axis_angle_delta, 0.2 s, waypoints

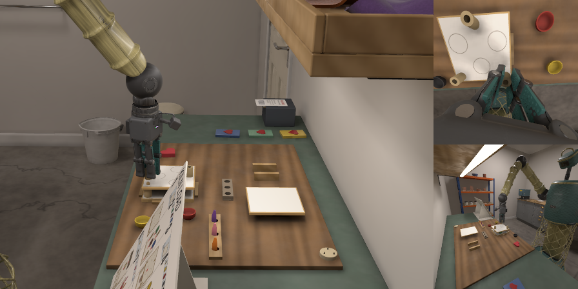R 745 -216 102, 1 0 -100, -36 -93 -1, 15. Base. Camera 867 -1416 660, 4 92 -38, 100 -4 2

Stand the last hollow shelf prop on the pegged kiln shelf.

position: -0.1 0.2 -1.0; gripper: 1.0
base: 0.0 0.0 0.0
